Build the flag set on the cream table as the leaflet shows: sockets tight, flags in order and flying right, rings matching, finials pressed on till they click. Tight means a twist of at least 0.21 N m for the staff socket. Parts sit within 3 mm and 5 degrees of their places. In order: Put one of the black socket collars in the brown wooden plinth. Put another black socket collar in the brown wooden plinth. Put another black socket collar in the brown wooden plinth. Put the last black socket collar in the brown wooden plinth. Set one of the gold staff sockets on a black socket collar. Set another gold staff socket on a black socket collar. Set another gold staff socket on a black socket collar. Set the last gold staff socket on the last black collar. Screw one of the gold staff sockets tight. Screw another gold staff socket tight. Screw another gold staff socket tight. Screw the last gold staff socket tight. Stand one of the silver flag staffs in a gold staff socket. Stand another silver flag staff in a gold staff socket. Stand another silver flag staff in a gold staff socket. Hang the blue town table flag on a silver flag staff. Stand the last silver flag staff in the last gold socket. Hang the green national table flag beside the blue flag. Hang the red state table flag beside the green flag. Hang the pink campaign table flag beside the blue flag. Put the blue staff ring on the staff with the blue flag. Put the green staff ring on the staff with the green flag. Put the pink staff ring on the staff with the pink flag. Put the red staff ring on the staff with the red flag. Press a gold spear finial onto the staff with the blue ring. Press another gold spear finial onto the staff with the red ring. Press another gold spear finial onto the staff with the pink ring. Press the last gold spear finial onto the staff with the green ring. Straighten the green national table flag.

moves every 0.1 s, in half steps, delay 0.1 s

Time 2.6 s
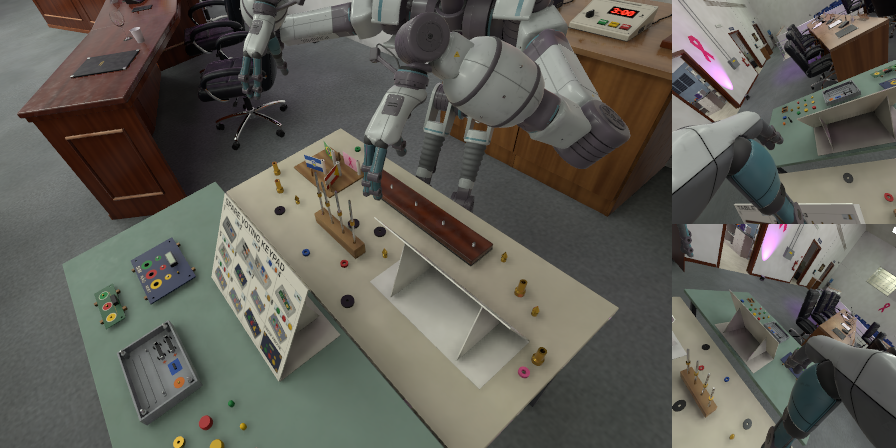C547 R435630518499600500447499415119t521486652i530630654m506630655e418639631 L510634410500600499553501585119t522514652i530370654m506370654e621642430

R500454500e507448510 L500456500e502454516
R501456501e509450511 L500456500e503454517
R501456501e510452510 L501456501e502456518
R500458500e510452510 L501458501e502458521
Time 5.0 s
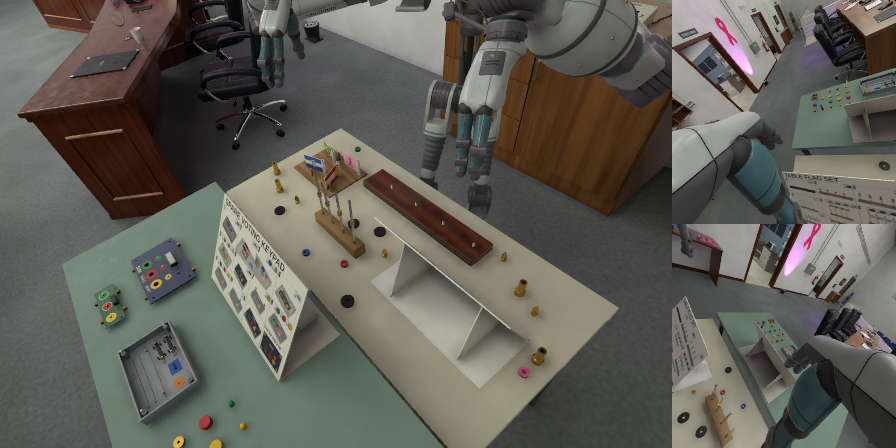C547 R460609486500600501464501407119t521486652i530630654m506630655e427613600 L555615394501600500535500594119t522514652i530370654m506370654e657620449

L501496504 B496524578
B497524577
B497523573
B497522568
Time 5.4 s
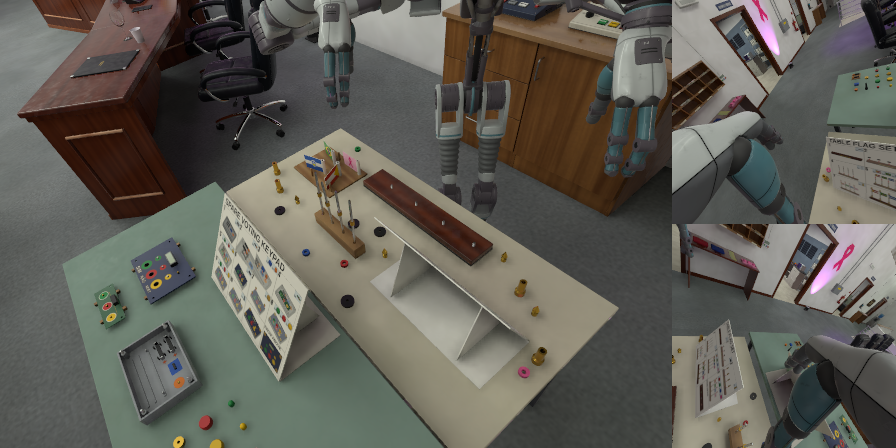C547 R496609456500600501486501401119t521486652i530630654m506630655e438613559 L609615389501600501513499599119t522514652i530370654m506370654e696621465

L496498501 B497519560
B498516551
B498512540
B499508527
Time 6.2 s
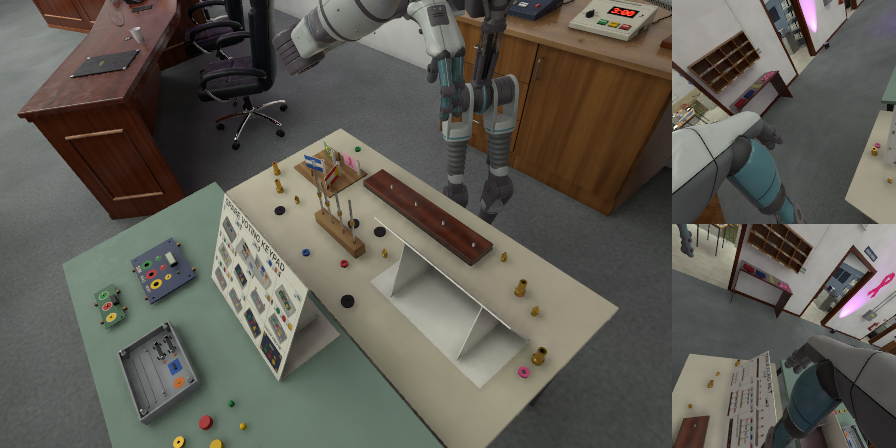C547 R541609435499600501510501400119t521486652i530630654m506630655e460613521 L666615396500600501490499599119t522514652i530370654m506370654e732621490

hold
hold
hold
hold
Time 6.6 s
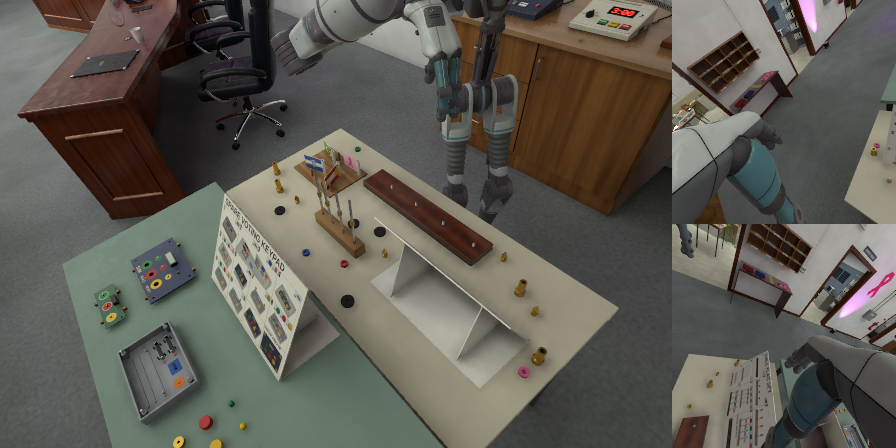C547 R539609435500600501510501400119t521486652i530630654m506630655e459613522 L665615396501600501490499599119t522514652i530370654m506370654e732620490

hold
hold
hold
hold
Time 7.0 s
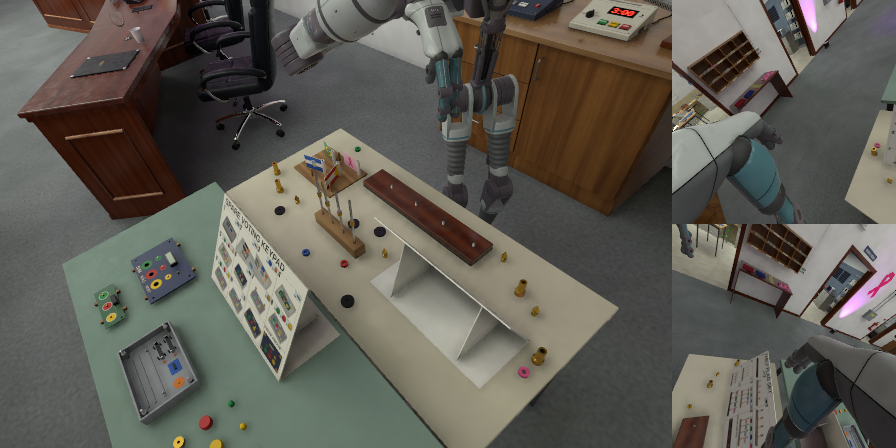C547 R540609435500600501510501400119t521486652i530630654m506630655e459613522 L665615396501600501490499599119t522514652i530370654m506370654e732621490

Li499500500m500510500
Li496500500m500536493
Li493500499m501563468
Li493500499m502557448
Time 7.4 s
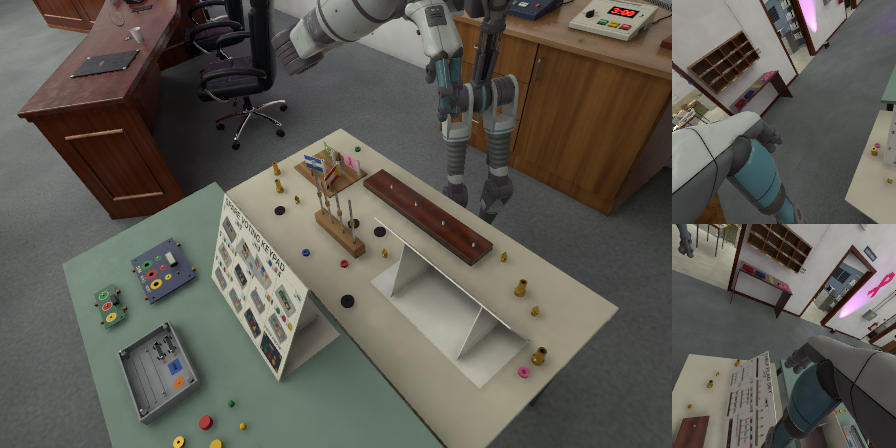C547 R540609435500600501510501400119t521486652i530630654m506630655e459613522 L665615396501600501490499599115t522514652i528371654m506386653e732620490

L500500500m503533451
R500500500
Lm501503490
Lm500501497
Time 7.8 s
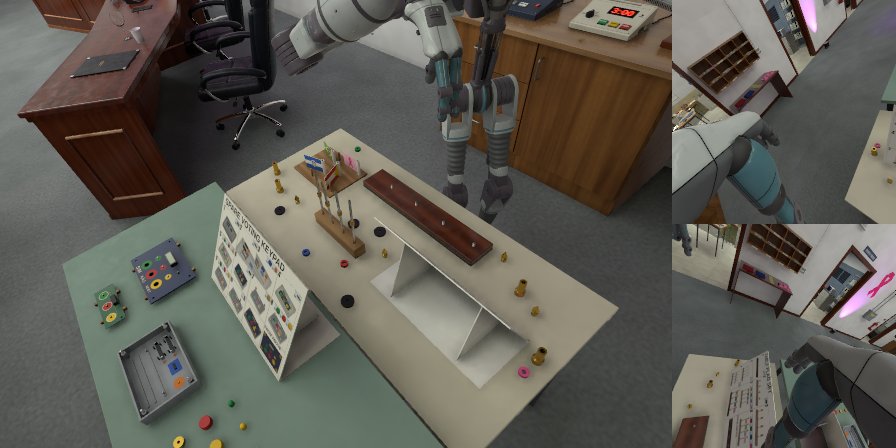C547 R540609435500600501510501400119t521486652i530630654m506630655e459613522 L665615396501600501490499599085t522514652i521371653m508445596e732620490

hold
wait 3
L494502500
L479506499500504500500
L452514498500510500500e483502489
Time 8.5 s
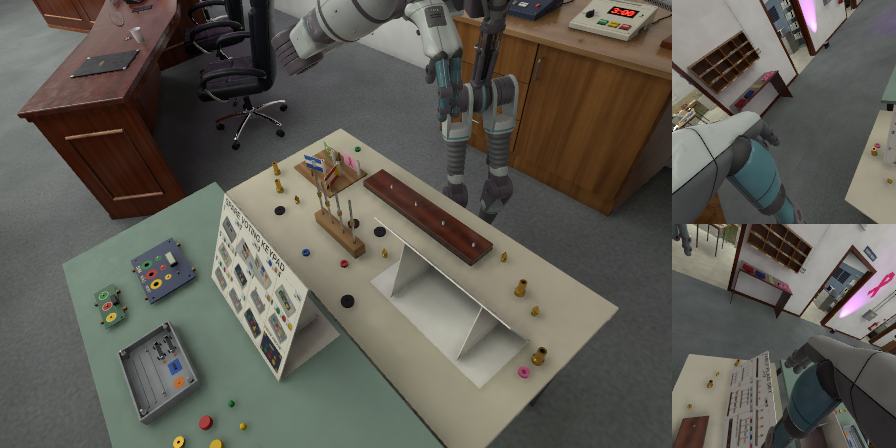C547 R540609435500600501510501400119t521486652i530630654m506630655e459613522 L665615396500600501490499599085t522514652i521371653m508446593e732621490

L421524501499516499500e471502483
L391532503499522499500e460504478
L363540509499530499500e447506474
L339550519499534499500e439508471
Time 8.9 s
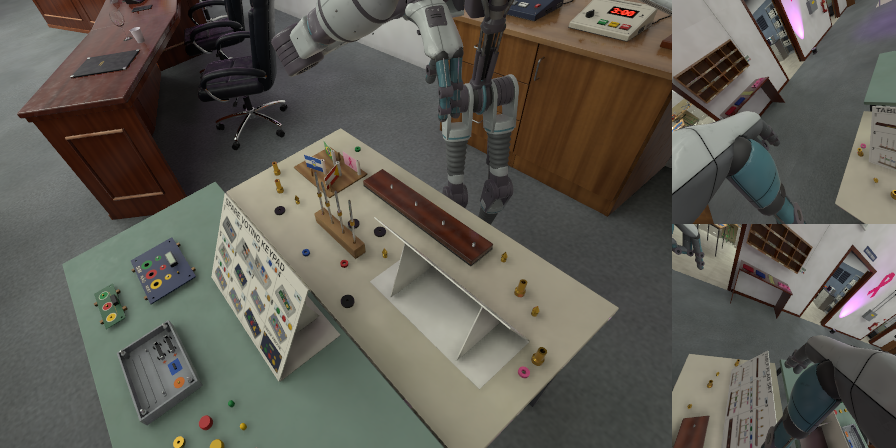C547 R540609435500600501510501400119t521486652i530630654m506630655e459613522 L650620396501600500501500600085t522514652i521371653m508446593e726621486

L318558532497538500500e429508470
L304564547497542500500e422508469
L294568565499544501500e415508470
L292572582499546501500e409510473
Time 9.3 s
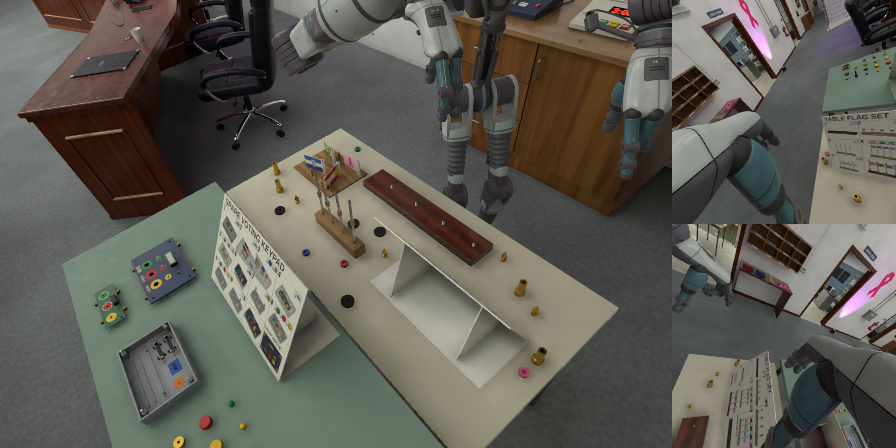C547 R540609435499600501510501400119t521486652i530630654m506630655e459613522 L613631402503600499528501596085t522514652i521371653m508446593e711622480

L292572599500548503500e406508476
L299574615500550503500e405508480
L314576626500548503500e406508484
L332572633501546504500e409506490
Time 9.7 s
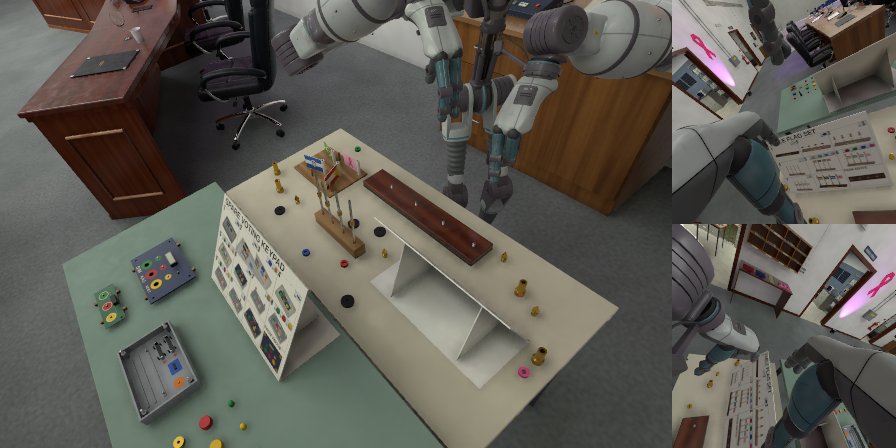C547 R540609435499600501510501400119t521486652i530630654m506630655e459613521 L569647421503600497559500581085t522514652i521371653m508446593e691623474

L352568635503542503500e416506494
L372564632503538503500e422504497
L393558625503534503500e431504500
L415550610503530503500e442504502
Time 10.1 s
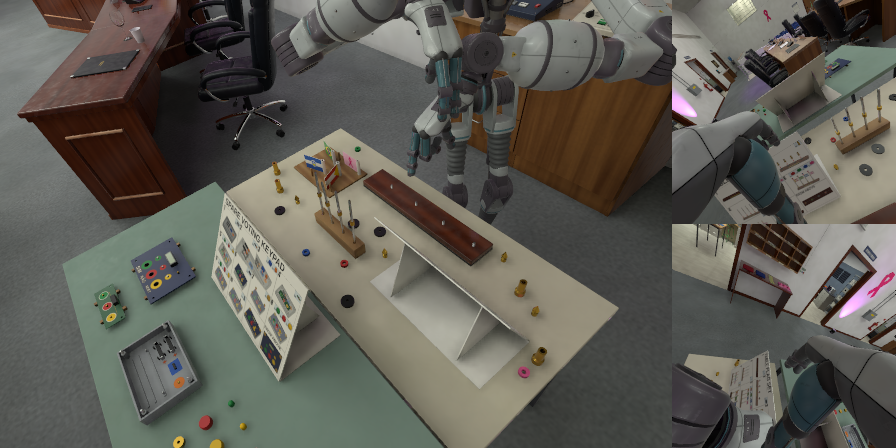C547 R540609435500600501510501400119t521486652i530630654m506630655e459613522 L537662449502600498581500559085t522514652i521371653m508446593e672623472

L435542593503526503500e453504502
L453532571503520503500e465504502
L470522549503512503500e476504502
L485510527503506503500
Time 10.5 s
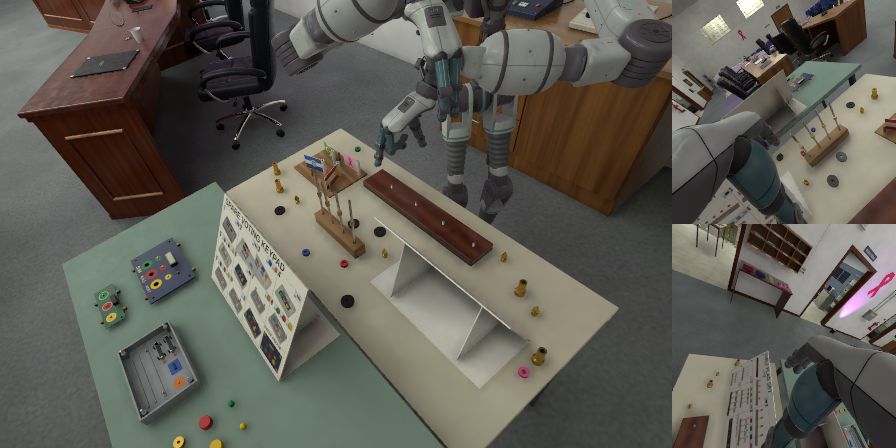C547 R540609435500600501510501400119t521486652i530630654m506630655e459613522 L522671469501600499590500543085t522514652i521371653m508446593e660623473

L496504510
hold
hold
hold
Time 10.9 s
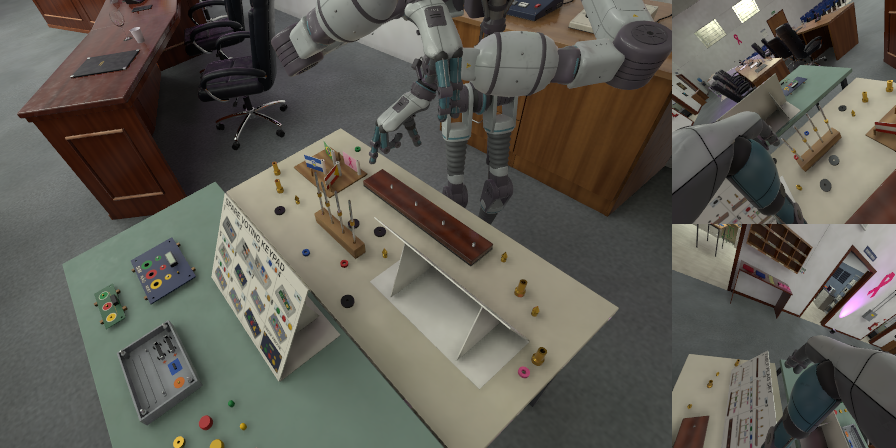C547 R540609435500600501510501400119t521486652i530630654m506630655e459613522 L520672473500600500592500540085t522514652i521371653m508446593e659624473

hold
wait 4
Ri498500500m500484500
Ri495500500m500452488
Ri493500499m502432459
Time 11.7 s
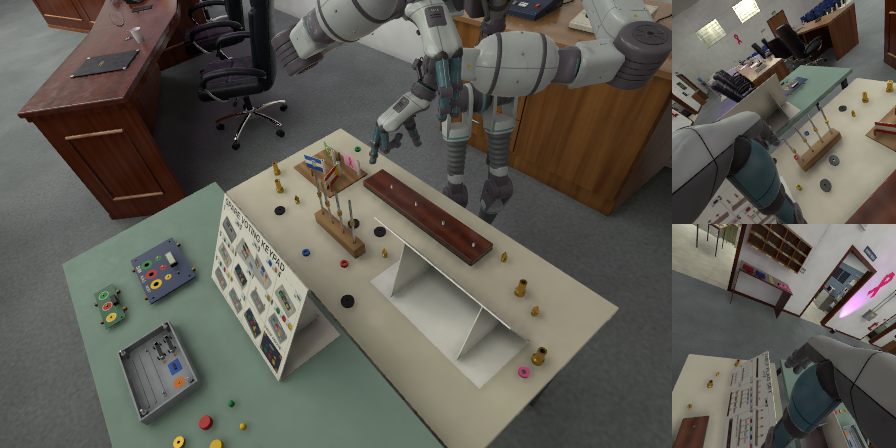C547 R540609435500600501510501400119t521486652i529630654m506626655e459613522 L520672473500600500592500540085t522514652i521371653m508446593e659624473

Ri494500499m503448443
Rm503477456
Rm501495480
Rm500499494
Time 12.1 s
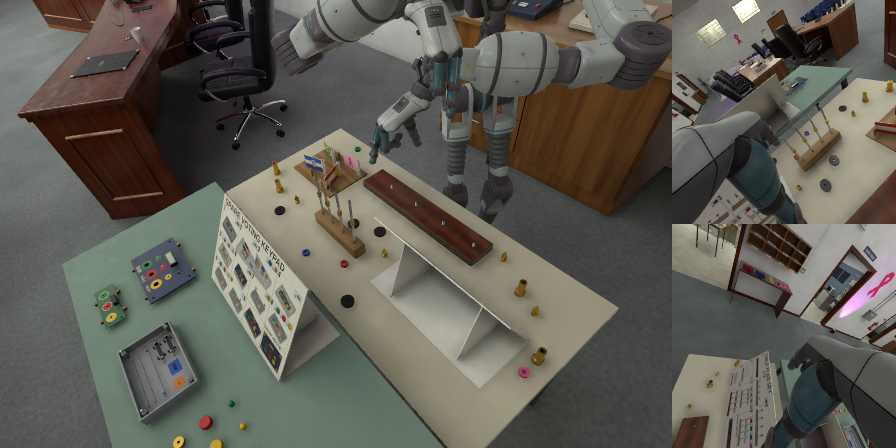C547 R540609435500600501510501400086t521486652i522629653m508555599e459613522 L520672473500600500592500540085t522514652i521371653m508446593e659624473

hold
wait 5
R503502500501500499500
R507504501501500496500
R511506503504498493500
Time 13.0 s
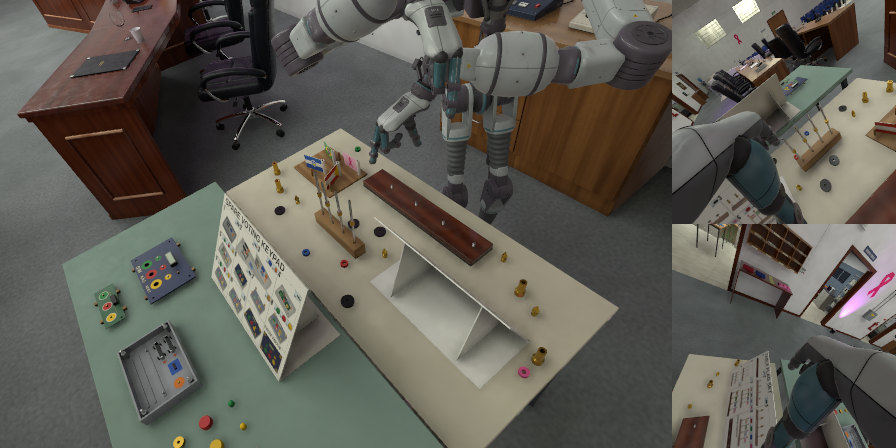C547 R540609435500600501510501400085t521486652i522629653m508554593e459613521 L520672473500600500592500540085t522514652i521371653m508446593e659624473

R513506504504498490500
R516508504505500489500e497500506
R520510505508500486500e496498507
R524510507510498481500e496500507
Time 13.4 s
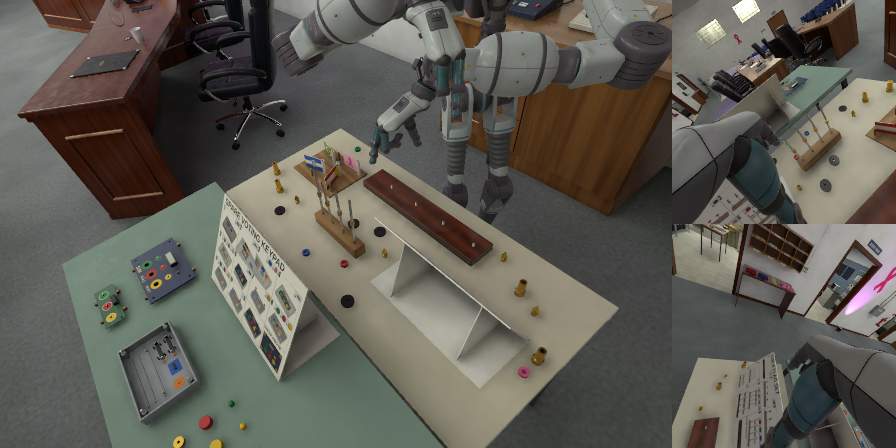C547 R543611436506600504510503401085t521486652i522629653m508554593e459613522 L520672473500600500592500540085t522514652i521371653m508446593e659624473

R527512507510498479500e496504507
R528510508511500477500e496506507
R530506509514500474500e496504510
R534506511514500472500e496504510
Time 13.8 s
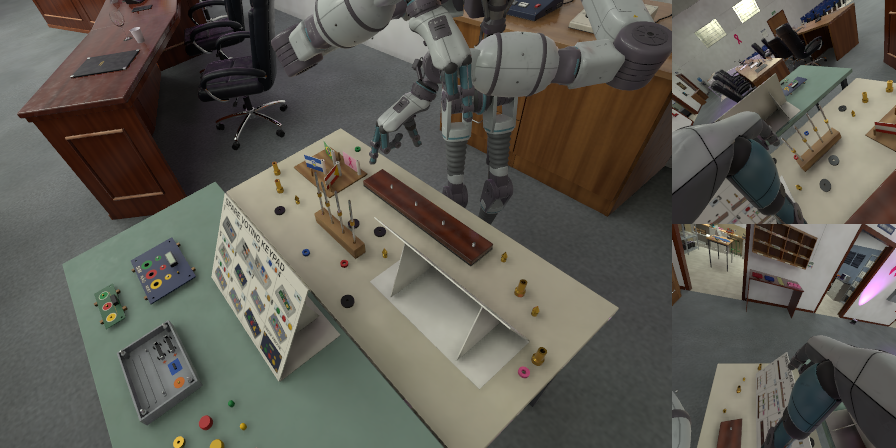C547 R549613438520597511512509401085t521486652i522629653m508554593e459614523 L520672473500600500592500540085t522514652i521371653m508446593e659624473

R536506512517502469500e495504511
R537504514519504466500e495506511
R538494512519504463500e496504513
R538492512523504461500e496504510
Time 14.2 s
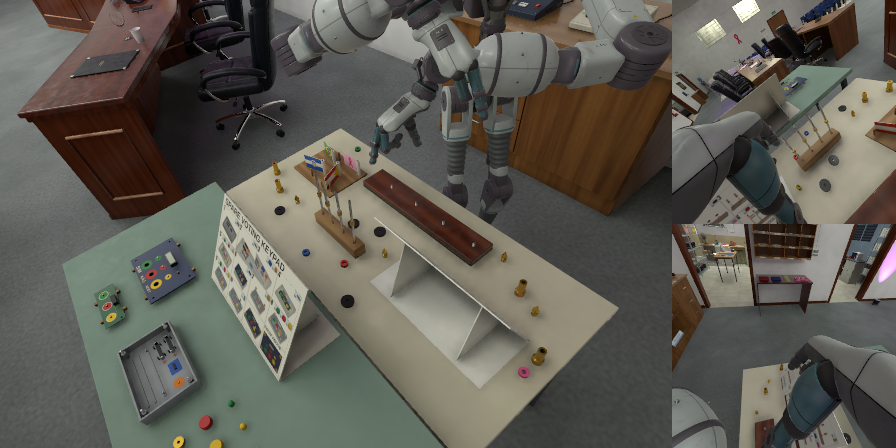C547 R558613441541588522514518403085t521486652i522629653m508554593e458615525 L520672473500600500592500540085t522514652i521371653m508446593e659624473

R538488512526506459500e495504511
R537482511528510457500e495506514
R533474507530512454500e493504516
R528470502532512453500e493504516
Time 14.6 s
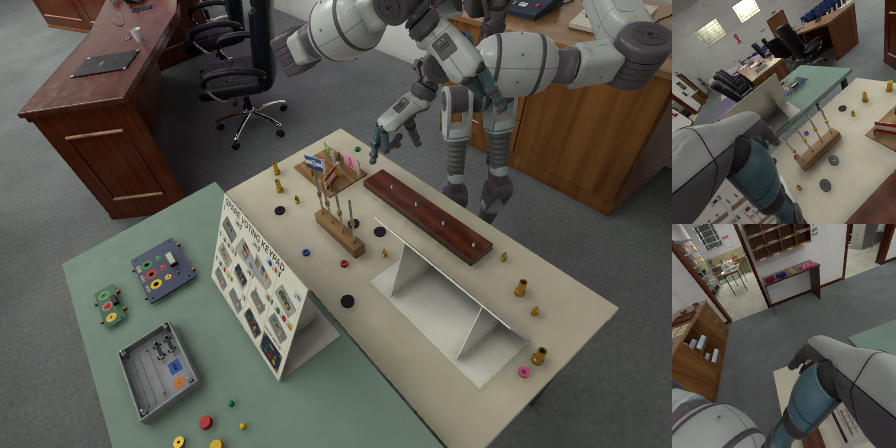C547 R567610444565568534516531406085t521486652i522629653m508554593e457616527 L520672473500600500592500540085t522514652i521371653m508446593e659624473

R524468498536514451500e493508516
R518456493537516450500e493504518
R510454484540518447500e493504518
R501454476544518446500e493504518
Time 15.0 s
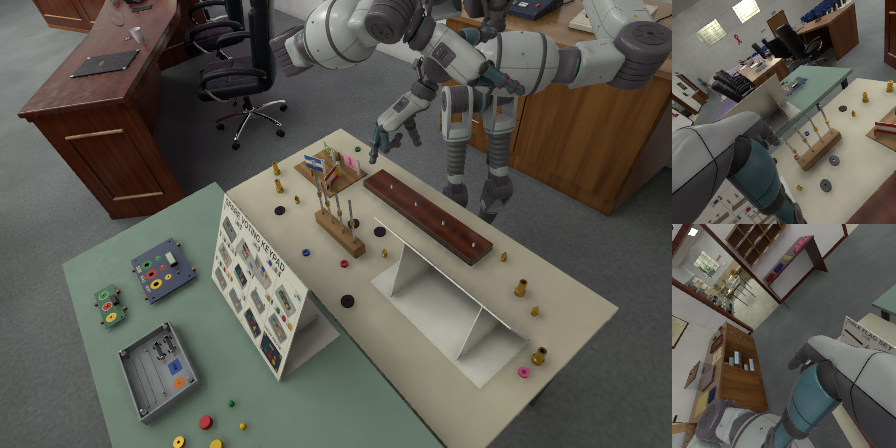C547 R574601444587532539521548415085t521486652i521629653m508554593e456617530 L520672473500600500592500540085t522514652i521371653m508446593e659624473

R491452466547520446500e493504516
R478448456550522446500e493502518
R468458447553524445500e493504518
R457458438553526443500e493502518
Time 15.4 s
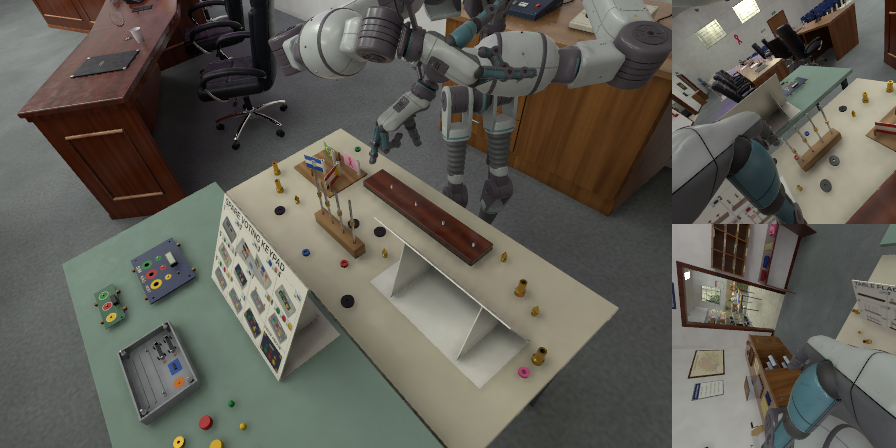C547 R573588437595484528531565431085t521486652i521629653m508554593e455617533 L520672473500600500592500540085t522514652i521371653m508446593e659624473

R445470430557526441500e493504518
R432480423560526441500e493502518
R420490416561528443500e493500518
R410506412563528441500e493500518
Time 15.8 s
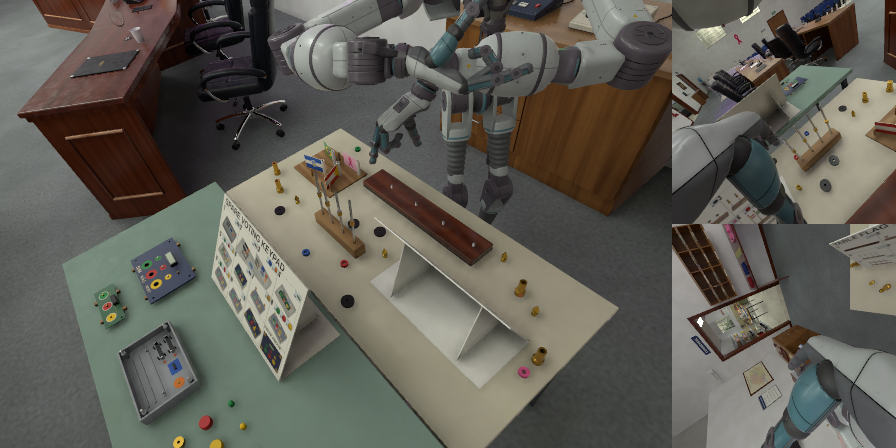C547 R561578421581441495549572452085t521486652i521629653m508554593e453618537 L520672473500600500592500540085t522514652i521371653m508446593e659624473

R400522411564530440500e493500518
R391540411567530440500e493500521
R384558415567530440500e493500521
R380576423566532438500e495498517
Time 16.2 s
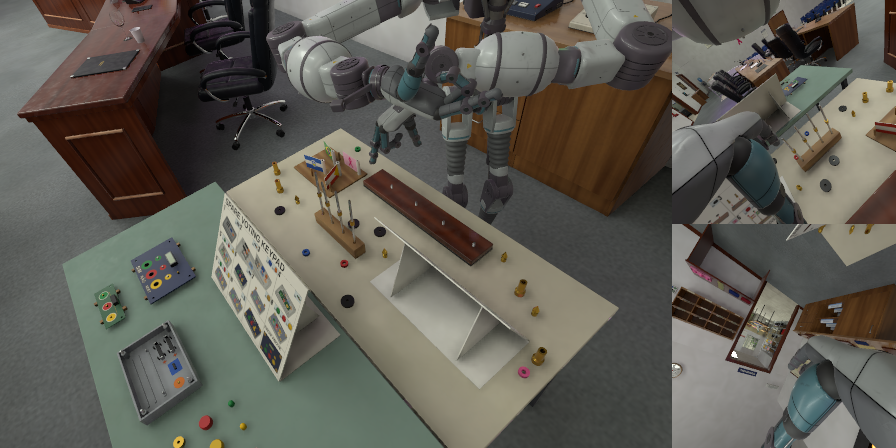C547 R539582400546427449572564472085t521486652i521629653m508554593e452618541 L520672473500600500592500540085t522514652i521371653m508446593e659624473

R380596431568532438500
R380610442568532438500
R382624458568534438500
R386638473567534437500
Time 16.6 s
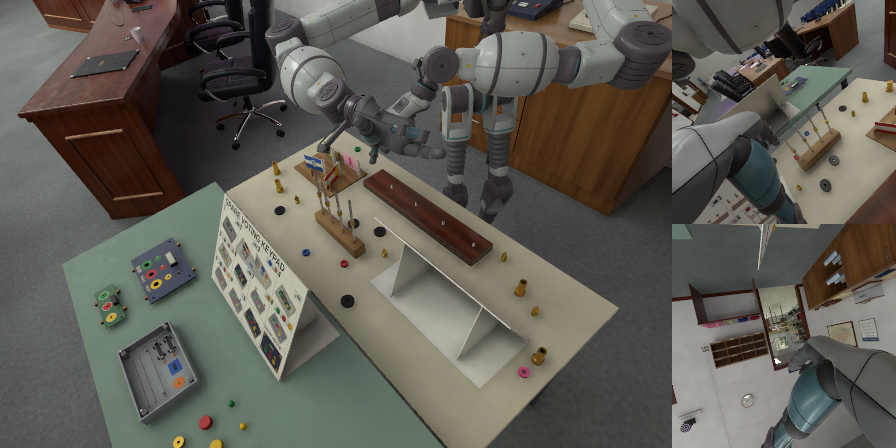C547 R511601383501451413590539480085t521486652i521629653m508554593e451617544 L520672473500600500592500540085t522514652i521371653m508446593e659624473

R395640487567536437500
R404642501567536437500e495488511
R414636517566536438500
R427628527566538438500
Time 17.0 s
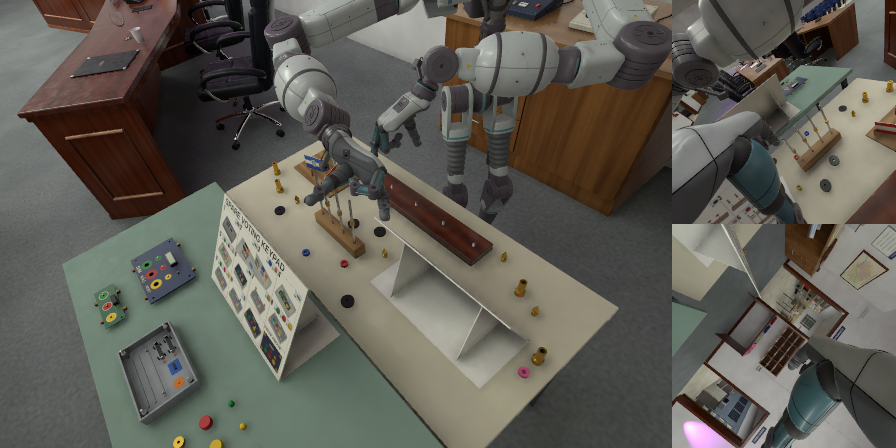C547 R487632379467505406594507467085t521486652i521629653m508554593e449616547 L520672473500600500592500540085t522514652i521371653m508446593e659624473

R444594529557538444500
R462560525546530455500e501488493
R476528516532524467500e501482487
R483504509525520474500e501484490
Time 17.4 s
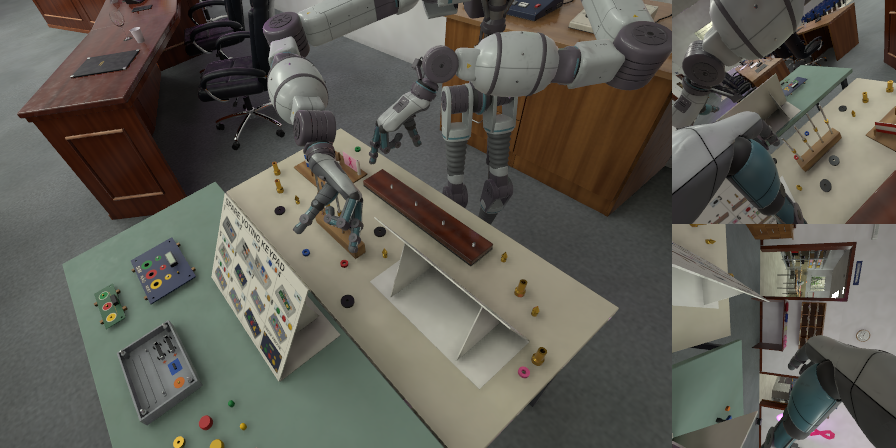C547 R474656386458556428582490444085t521486652i522629653m508554593e449614547 L520672473500600500592500540085t522514652i521371653m508446593e659624473

R490508510524516478500e501488490
R489496509520514480500e501488490
R490496510518514481500e501488493
R492494511517514483500e501488490
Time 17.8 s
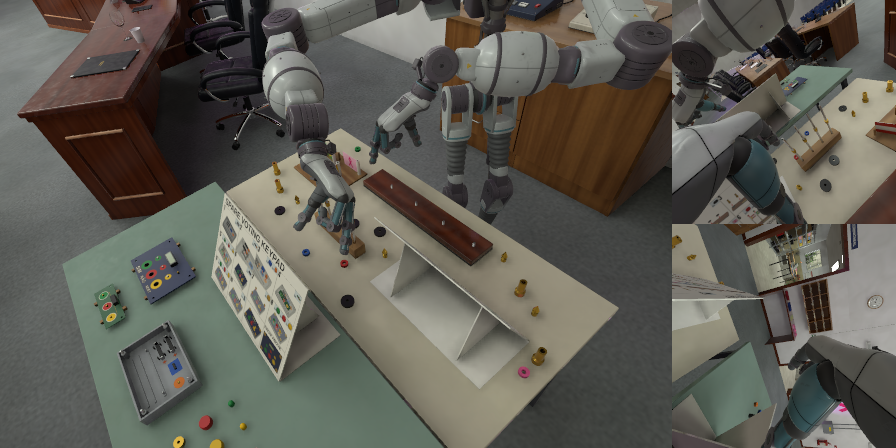C547 R471658389461573444572487432085t521486652i521629653m508554593e449611545 L520672473500600500592500540085t522514652i521371653m508446593e659624473

R493494513517514483500e500484494
R493496513518514481500e500488497
R495490511515512481500e500488497
R496490513517512483500e501488496
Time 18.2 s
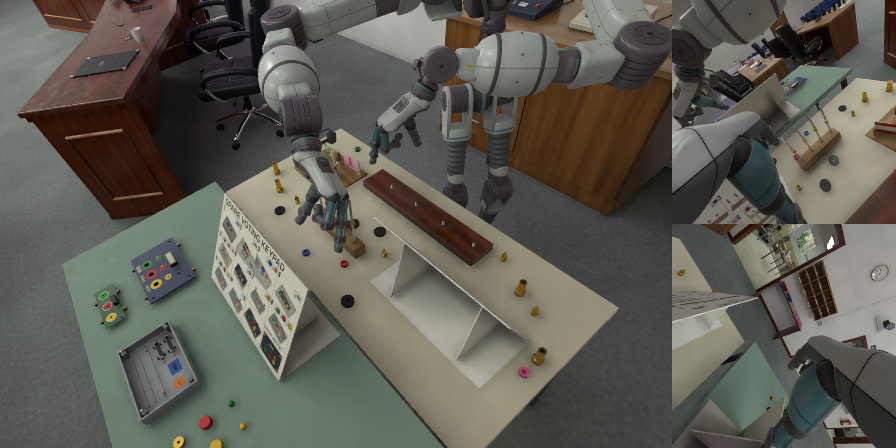C547 R469657392467584458563487423085t521486652i521629653m508554593e449608544 L520672473500600500592500540085t522514652i521371653m508446593e659624473

R496490516515512484500e500486497
R499488516515510484500e500490500
R499492516514510486500e500490497
R499486513514510486500e501490496
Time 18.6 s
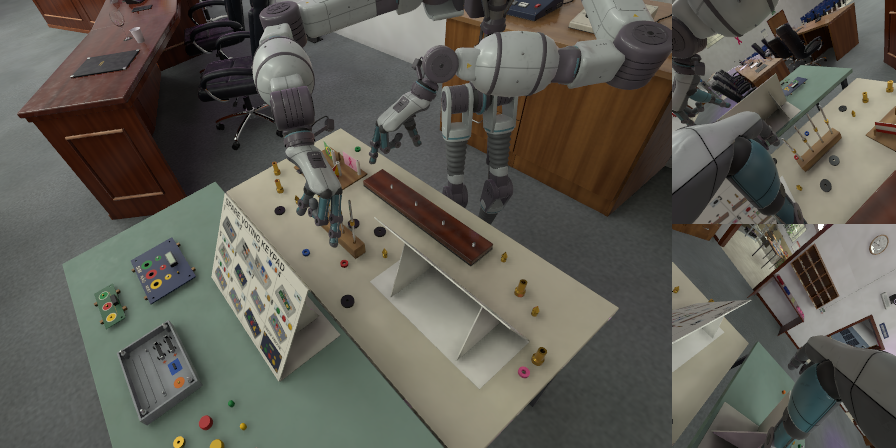C547 R469656396474592470555488417085t521486652i521629653m508554593e449605543 L520672473500600500592500540085t522514652i521371653m508446593e659624473

R497488514514510486500e501492496
R500490514513508487500e500492500
R500492514511508489500e500490497
R500488514511508489500e500490497
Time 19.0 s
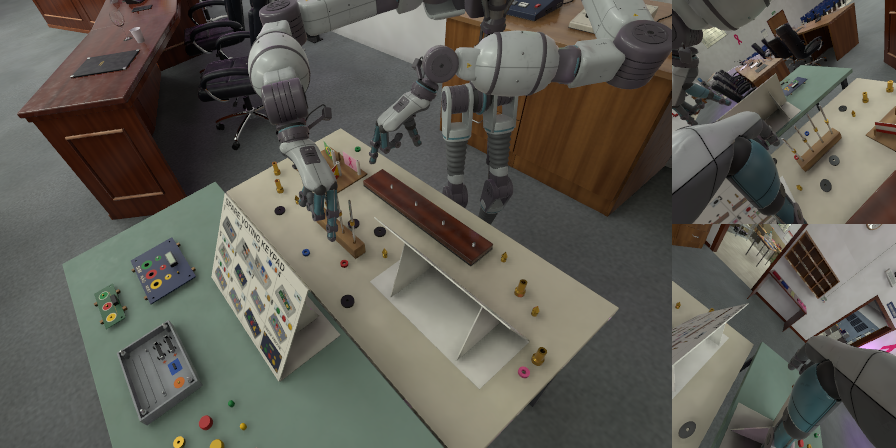C547 R469653399482597481548491412085t521486652i521629653m508554593e450603543 L520672473500600500592500540085t522514652i521371653m508446593e659624473

R500486514511508489500e500490500
R502490513510508490500e500494497
R503488511510506490500e500494500
R500490511508506491500e500494500
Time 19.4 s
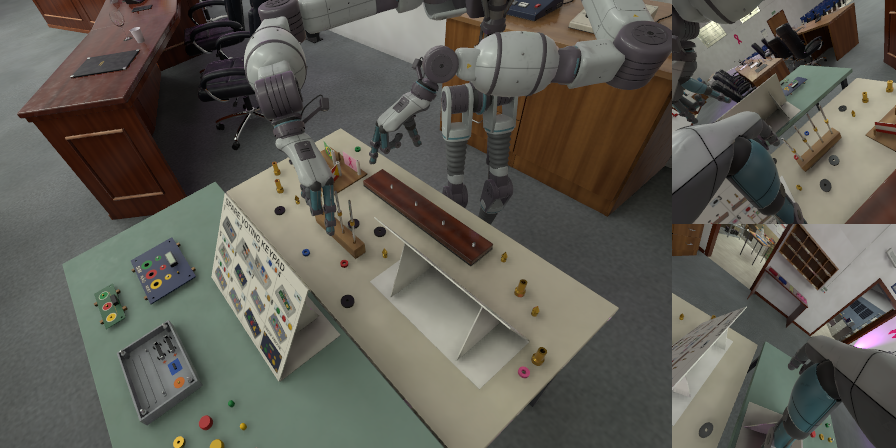C547 R469651402489599489542494409085t521486652i521629653m508554593e449601543 L520672473500600500592500540085t522514652i521371653m508446593e659624473

R500488508508506491500e501494499
R502492510507504493500e500494500
R502494510506504494500
R500494508506504494500
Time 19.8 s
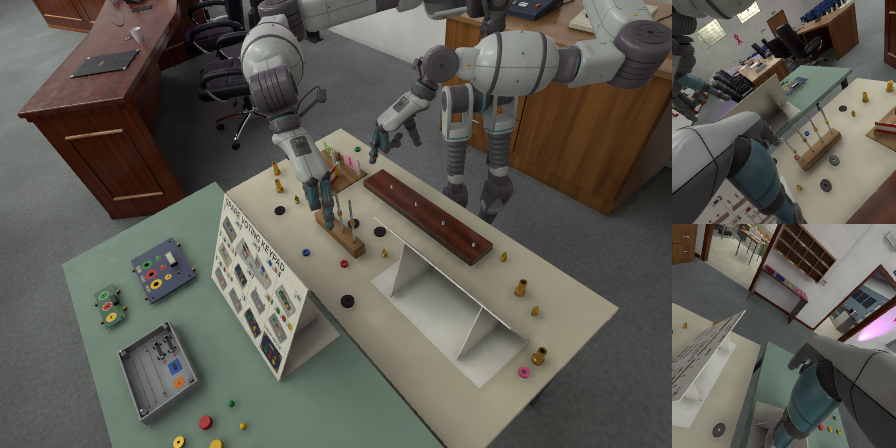C547 R470649405495600495538497407085t521486652i521629653m508554593e450600543 L520672473500600500592500540085t522514652i521371653m508446593e659624473

R501490504506502494500
R501494504504502496500
R501496504503502497500
R500496503503502497500
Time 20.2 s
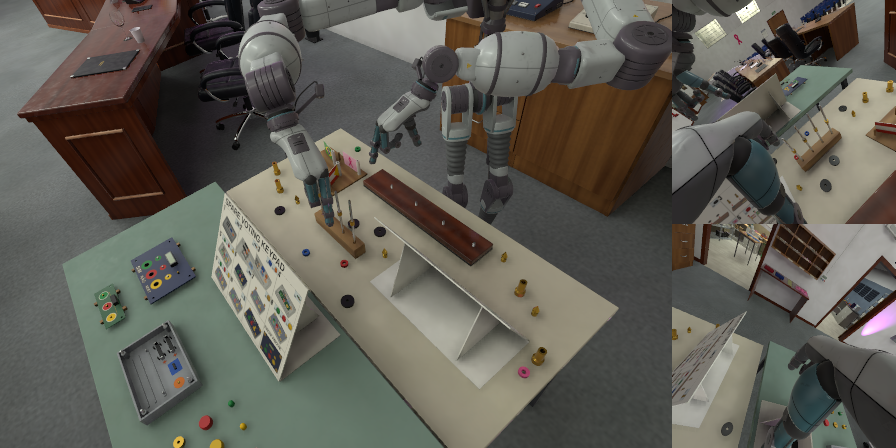C547 R470648406499600499536499407085t521486652i521629653m508554593e449600542 L520672473500600500592500540085t522514652i521371653m508446593e659624473

R500498503
hold
hold
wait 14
R500514500t500501500i500492502 L496512499500502500500t500499500i500508502
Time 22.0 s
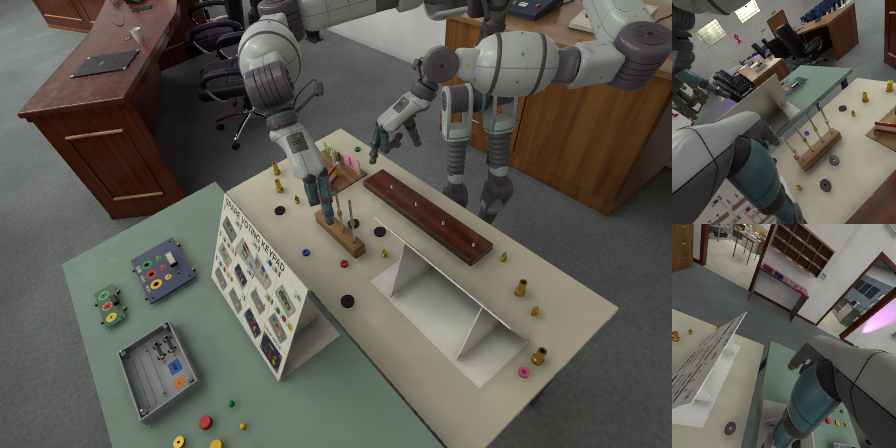C547 R470647407500600500535500406085t521486652i521629653m508554593e449600542 L520672473500600500592500540085t522514652i521371653m508446593e659624473

R500532500t500505501i500488502 L491530497500504500500t500496501i500512502
R499560499t500508501i500487501 L486556495500508500500t500493501i500513501
R497578497t500509501i500489500 L480576492500510500500t500490501i500511500e486532512
R497596497t500510500i500490500 L476594490500512500500t500489500i500510500
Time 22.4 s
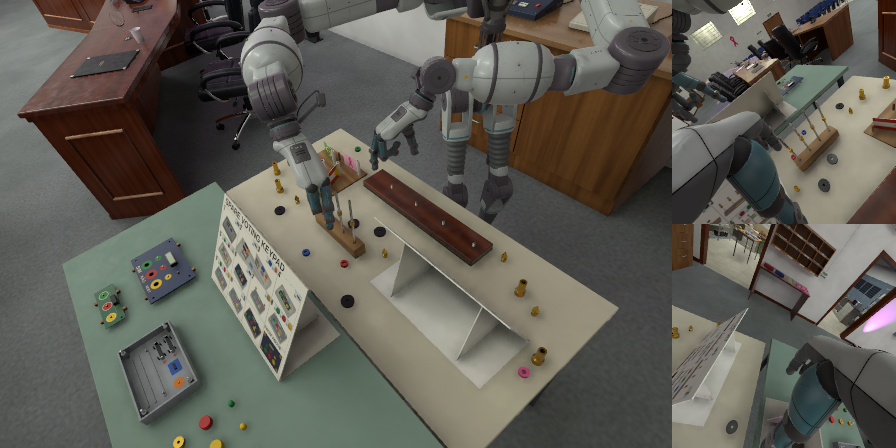C547 R470656407500600500535500406071t522493653i522615654m508554593e449601543 L518680472500600500593500536072t522508653i521385654m508446593e658628474

R499604499t500510500i500490499 L473602490500514500500t500490500i500510499e475568526
R497612500t500510500i500490493 L473610490500514500500t499490500i500510494e475590534
R497610500t499510500i501490488e504514487 L473610490499514501500t499490500i501510488e472584537
R497608500t500509497i501495492 L473606490499514501500t500490497i501505491e470586543
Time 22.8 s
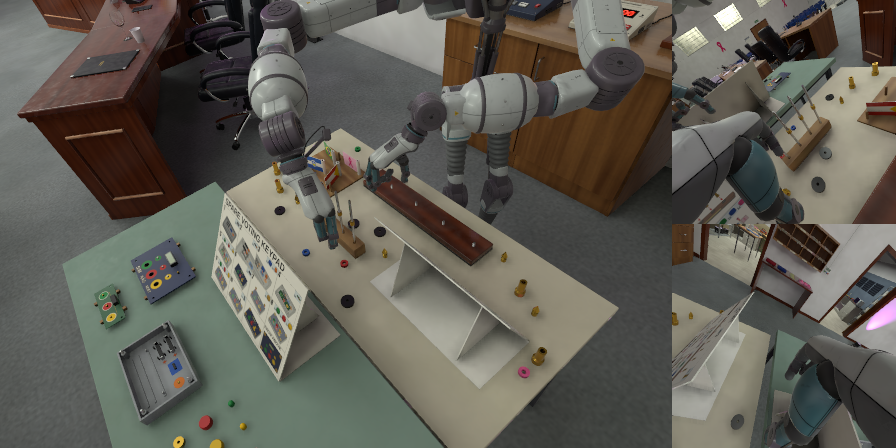C547 R470678407500600500535500406051t522506653i522600650m508554593e450604541 L512702470501600501596499527051t521494653i522400650m508446593e653641479

R499608499t501510491i502496492 L476608490499514501500t501490491i501503492e467576543
R499612501t502511484i501497493 L474612492499514501500t503489484i502503493
R499606499t502510493i500498500 L474606489499514501500t502491492i500502500m500500499e458556543
R499610499t499509501i501491495m500500497 L477600492499512501500t500492501i502510495m500500497e458564552
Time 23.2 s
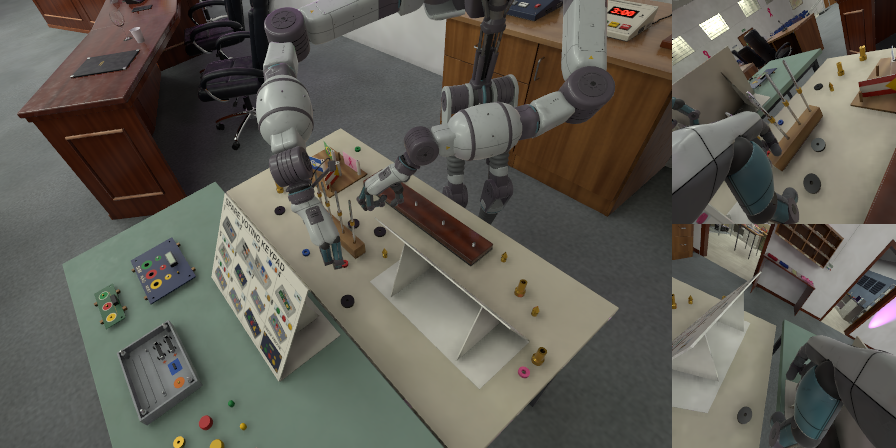C547 R469701407500600500535500406033t523521641i524594638m508554593e452609537 L507725468501600500599499516033t524479641i524406638m508446593e645655487

R500612500t500499499i501499498m500499500 L480592495499510501500t499501498i500501497m500499500
R500608500t500500497i500501501m500500501 L487566496t500500497i500500501m500500501
R499608499t501498493i499505500 L494542497499502501500t500502494i499495500
R497602500e524546470 L497520500i500498499
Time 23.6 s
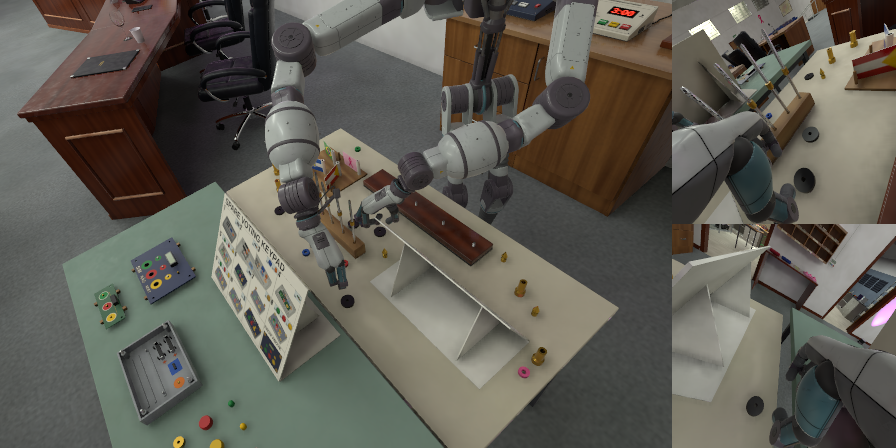C547 R469725407500600500535500406029t523524640i524592639m508554593e456617531 L503742467500600500599500510029t523477639i524408639m508446593e637665496

R500592500t500499496i500501498e524544473 L499506501t500501496
R500566500e518534481 L500500500
R501544501 Lt500500499
R499518499
